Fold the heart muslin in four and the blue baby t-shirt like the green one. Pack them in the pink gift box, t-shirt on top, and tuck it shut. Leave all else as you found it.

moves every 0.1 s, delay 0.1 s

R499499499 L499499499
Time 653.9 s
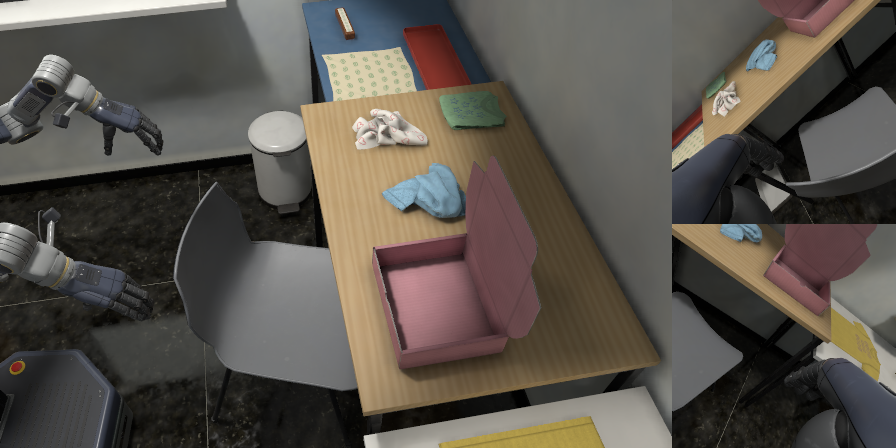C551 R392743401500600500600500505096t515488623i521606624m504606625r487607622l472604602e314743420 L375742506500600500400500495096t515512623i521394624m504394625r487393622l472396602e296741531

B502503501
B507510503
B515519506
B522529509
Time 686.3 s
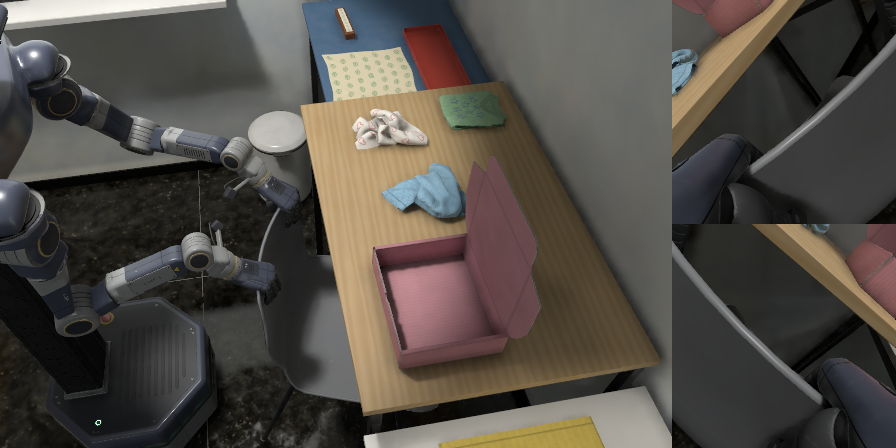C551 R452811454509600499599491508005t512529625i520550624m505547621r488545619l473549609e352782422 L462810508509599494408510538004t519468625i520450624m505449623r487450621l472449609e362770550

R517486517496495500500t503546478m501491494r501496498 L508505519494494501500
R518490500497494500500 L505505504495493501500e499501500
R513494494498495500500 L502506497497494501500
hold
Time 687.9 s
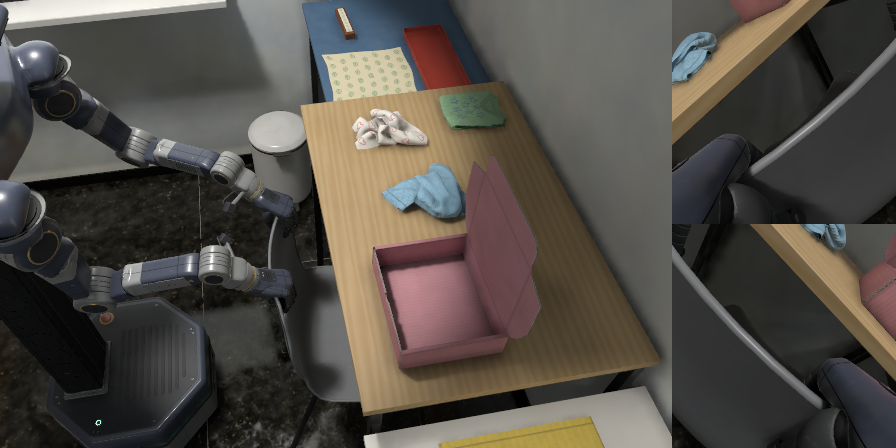C551 R463807440509600495595493531004t512528625i520550624m504546620r488544619l473549609e361780433 L460810495510599491402511515004t519467625i520450624m505448624r487449622l472448610e361774541

R518503458503492498500e533492507 L502504457502491500500
R513506462504494498500 L501505461502494500500
R506507469505496498500m500492495r500498498 L500506468503496499500
R500508478504498498500 L497508478503497499500
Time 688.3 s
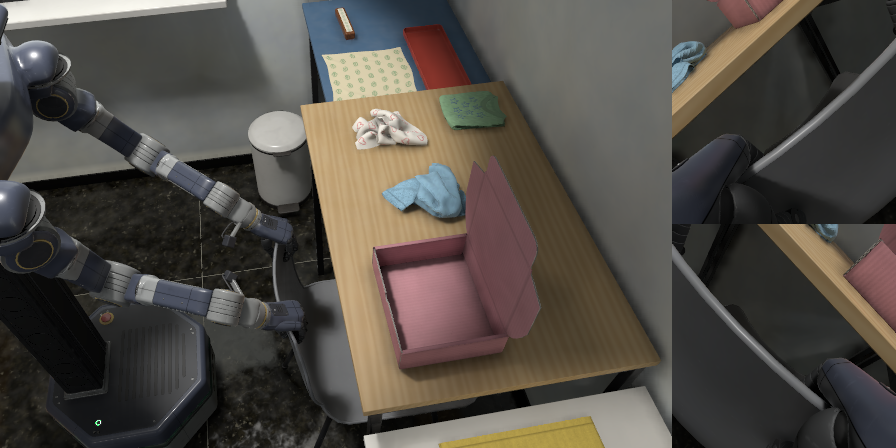C551 R470811422509600500591491540005t512528626i520549624m505547621r489544619l473549609e372778435 L461812476511599496401511505004t519467625i520449624m505448624r487449622l472448610e371772533

R497509486 L495510486
R499504496501499499500 L497508495500498500500
R502500502501499499500
hold
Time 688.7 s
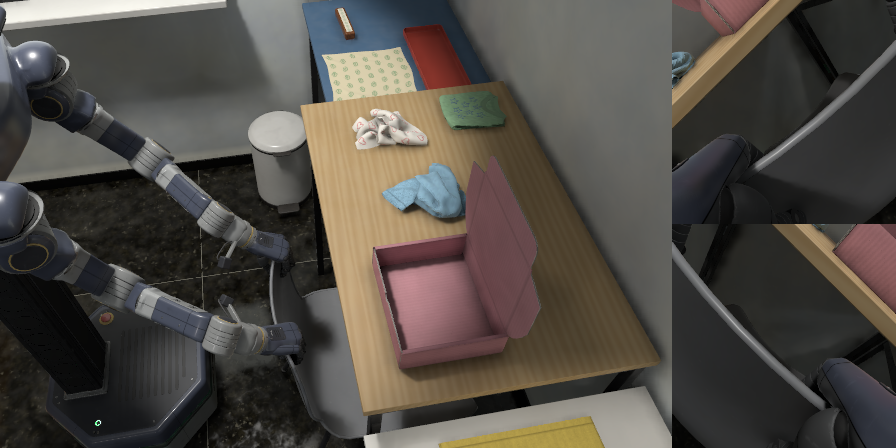C551 R468815413510599504591489540004t512528626i520549624m504546621r489544618l473549609e374778432 L459814467512599500401512505004t519468625i520450624m505448624r487449622l472448610e374771528

hold
R503504506t500536486i499483490m501494496r500499500 L500504506t501465485i499514493m500507497r501505498
R502504505t499513497i500494497m500498499 L500504505t500488497i500505498m500502499r500502499l500501500
R501503505t501500500i500502501m500501501r500501500l500501500 L500504505t499501500i498499500m500499500r500499500l500499500
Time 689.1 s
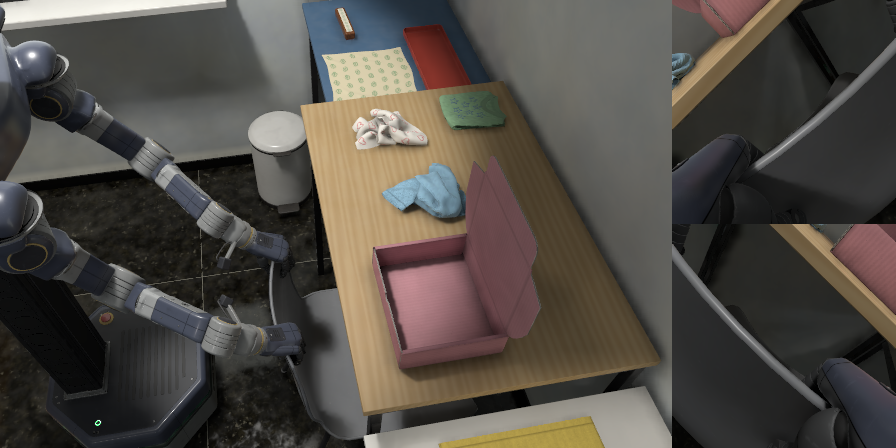C551 R468815412510599504591489540005t512527626i520548623m505546620r489544618l473549609e374778432 L459814467512599500401512505004t520468625i522450624m505448624r487449622l473448610e375771528

Rt500500499i500504501m500503501r500503500l500502500 L500503504t498501500i496497500m500498500r500498500l499498500e500499503
R502501505t501500499i500505501m500505501r500505500l500504500 L500503504t499502499i499496500m500496500r500496500l498495500
R501501504t501500499i500505500m500506500r500505501l500505500 L499501501t499502499i499495500m500495500r500495500l499496500
R500500502t503499499i500514501m499515503r500514502l499515500 L498500499t497507499i499487501m500487501r500487500l500485500
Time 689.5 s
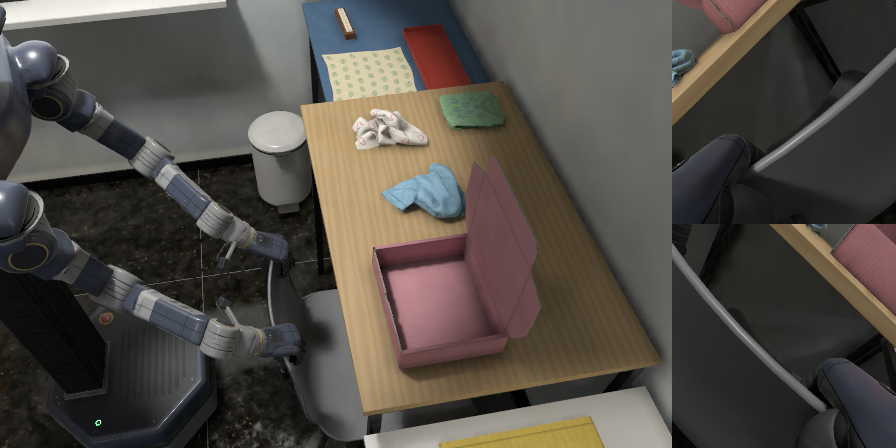C551 R468815413512599505590487541014t511521625i520551624m505548621r489546618l473551609e373778432 L459814468512599500401512503010t520472625i521447624m505446624r487447622l473446609e375771528

R499500502t504493499i500521502m499524504r499525503l499522501 L497499499t496515498i500479501m500482501r500479500l500478500
R499499501t504490498i500523501r499527502l499523501 L497499499t496515499i501478501m500479501r501482500l499481500
Rt503491499m500517502r499519501l500515500 L498499499t498509500l500487499
Ri500508500r499510500l500509499 Lr500492499l500492499
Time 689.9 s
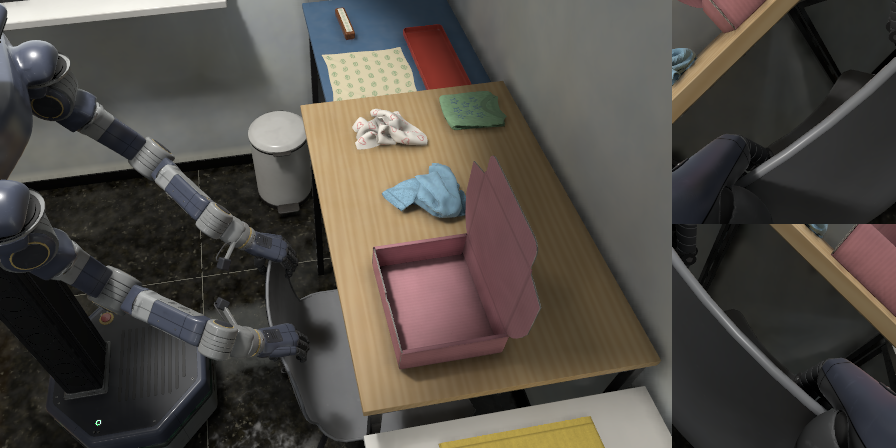C551 R467815412513599505590486541043t515513624i521572625m504571625r488570621l472574610e371779431 L458815467512599500401512503042t516484624i521427625m505427625r487427622l472425610e374771528

Rt501500500m500506500 L499499500m499497500
Rt499502500r500502500 Lt500499500i500499500l500498500
Rt498503500m500501500 Lr500499500
R501500502t498504500
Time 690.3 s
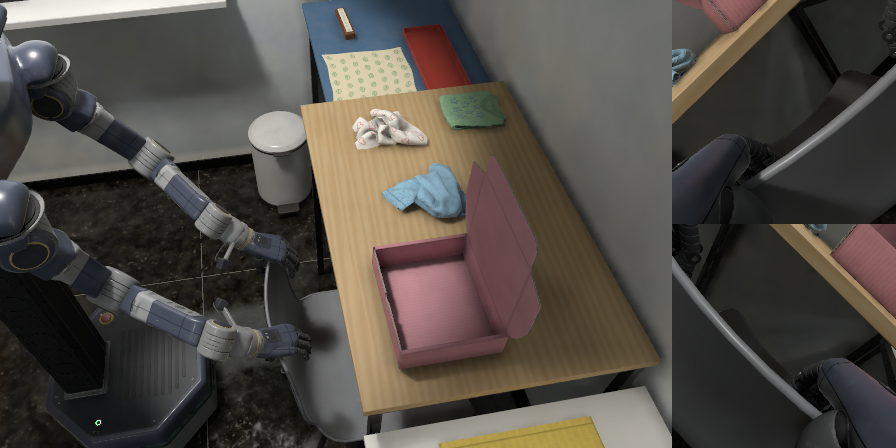C551 R467815412513599505590486541056t517509623i521580625m504580625r487580621l472582609e371779431 L458814467512599500401512503052t515487624i521420625m504420625r487419621l472417609e374771528

Rt498504501
Rt499505501 L500500500
Rt499505501
Rt499505501
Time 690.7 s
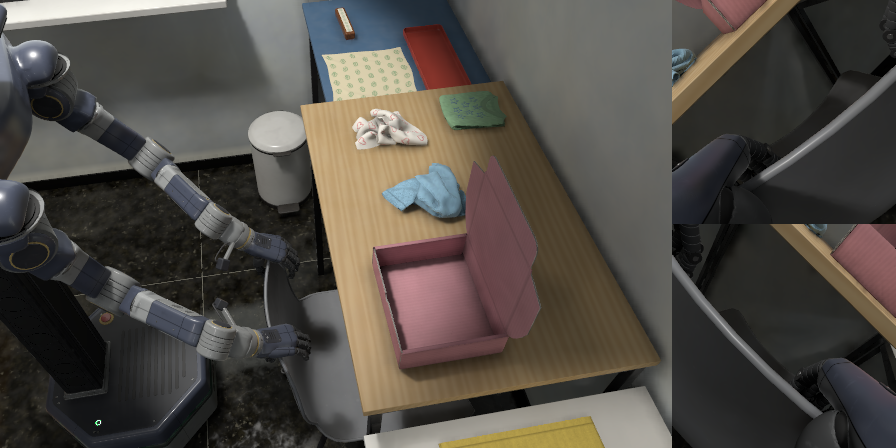C551 R467815412513599505590486541054t515511624i521580625m504580625r488580621l472582609e371779431 L458814467512599500401512503052t515487624i521420625m504419625r487419621l472417609e374771528

Rt499505501 L500500501
hold
Rt499504500
hold
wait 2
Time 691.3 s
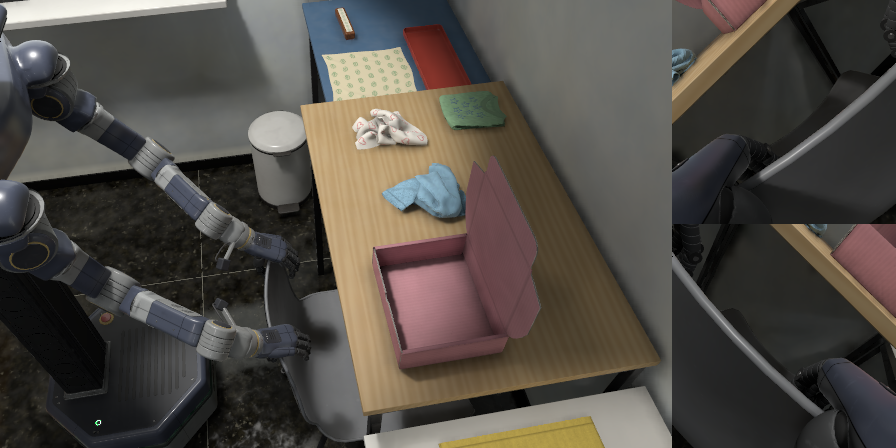C551 R467815412513599505590486541051t514514625i521580625m504580625r488580621l472582609e371779431 L458814467512599500401512503052t515487624i521420625m504419625r487419621l472417609e374771528

Rt500502500
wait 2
R502497502t500501500 L500497500
R502491502e509488505 L500491500e501491500
R502482502e508479505 L500483500e500482500
R502476503t501502500e507475503 L500476501e500478501
R500475502e506477502 L499475501e500478501
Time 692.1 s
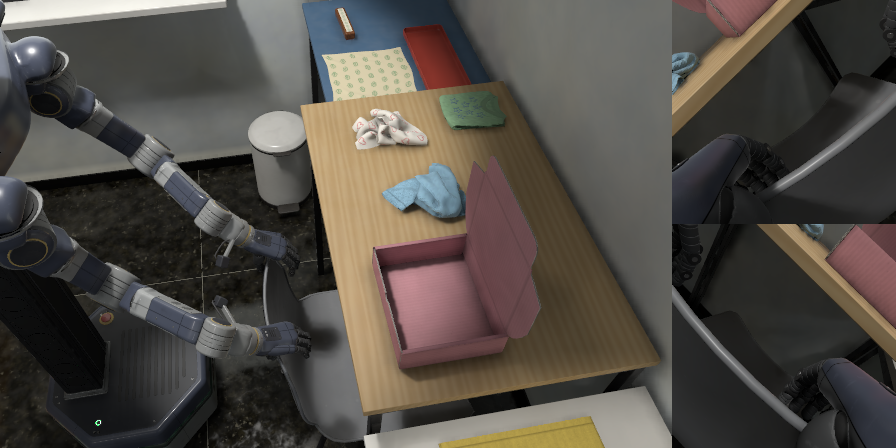C551 R467811412513599505590486541053t514512625i521580625m504580625r488580621l472582609e372775432 L459810467512599500401512503052t515487624i521420625m504419625r487419621l472417609e374767528

R500475502e504478502 L499475500e501479501
R500479502t500509499e503479501 L498480500e500480500
R500487501t500511499e502482500 L499489501e499483500
R501494502t499514499 L500497501
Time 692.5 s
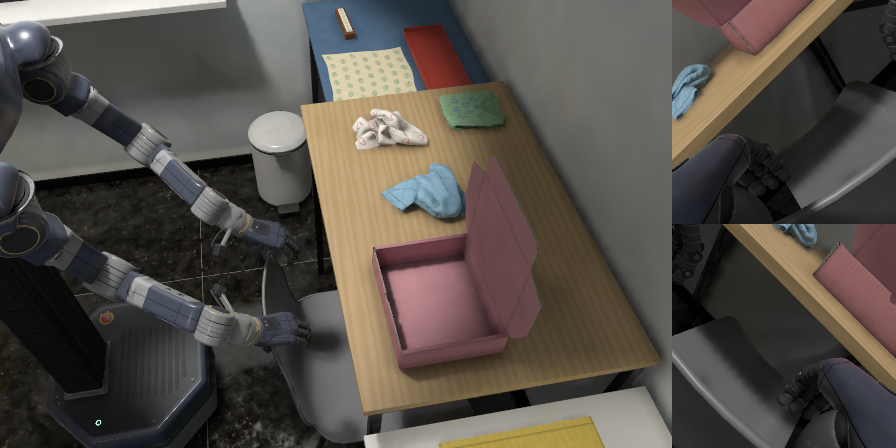C551 R467801412511599505590488541060t516505624i521580625m504580625r488580621l472582609e373765432 L458800467512599500401512503053t515488624i521420625m504419625r487419621l472417609e375758528

Rt499517499 Lt500498500
R502498503t499519499 Lt500496500
Rt499521499
Rt500523499 Lt499495500
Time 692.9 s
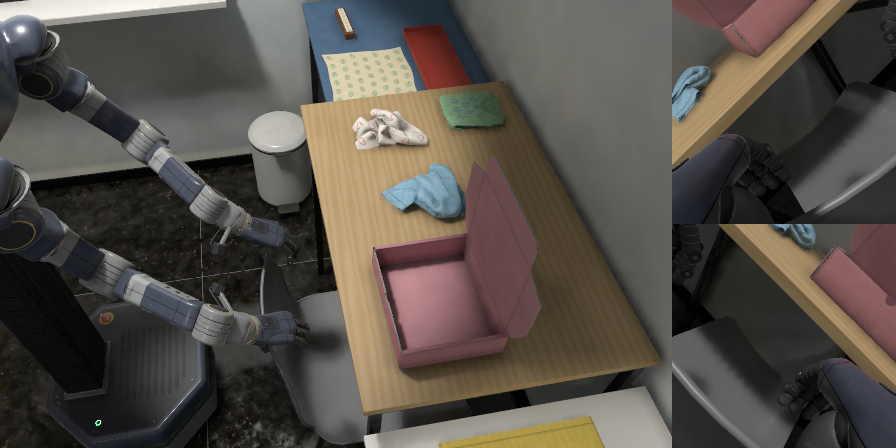C551 R466800412510599504591489541061t515504624i521580625m504580625r488580621l472582609e372763432 L458800467512599500401512503055t515490624i521420625m504419625r487419621l472417609e374756528

Rt501524499 Lt499495500
Rt502525499 Lt499494500
Rt503526498
Rt503526498
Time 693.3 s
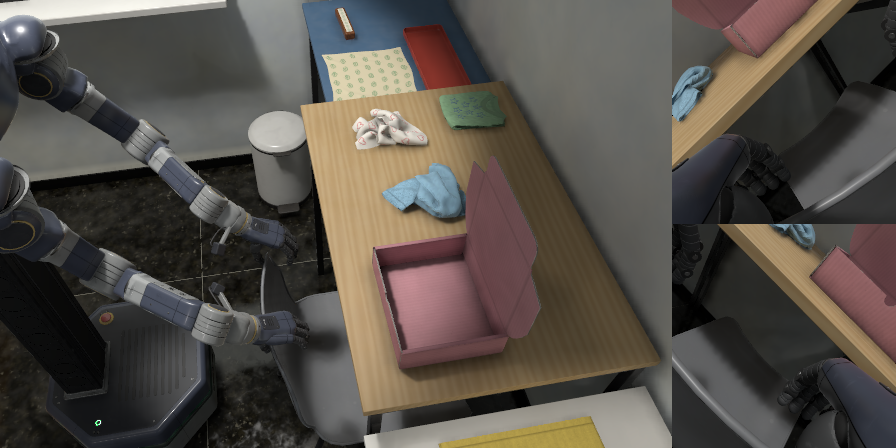C551 R466800411510599504591489541059t513506624i521580625m504580625r488580621l472582609e373763432 L458799467512599500401512503053t515488624i521420625m504419625r487419621l472417609e374756528

Rt504526497 Lt500496500
Rt504526497
Rt505526497
Rt505526497
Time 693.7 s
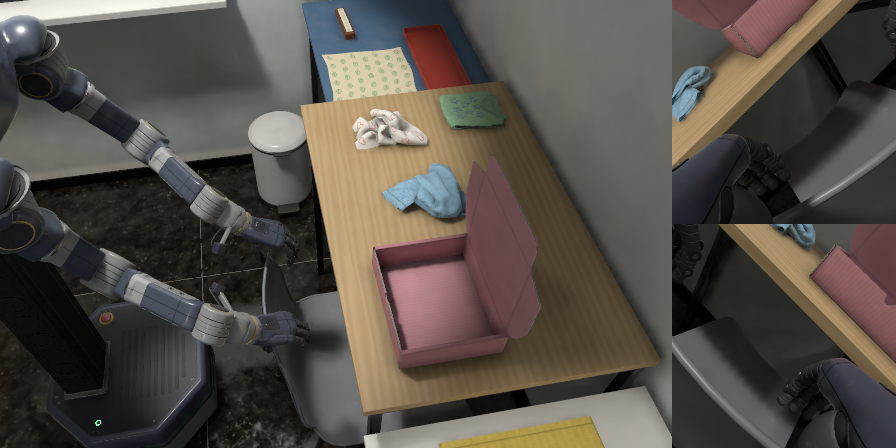C551 R466800411510599504591489541055t513510624i521580625m504580625r488580621l472582609e373763432 L458799467512599500401512503050t515485625i521420625m504419625r487419621l472417609e374756528

Lt500499500
Rt505525497 Lt500502500
Lt500503500
Rt506524496
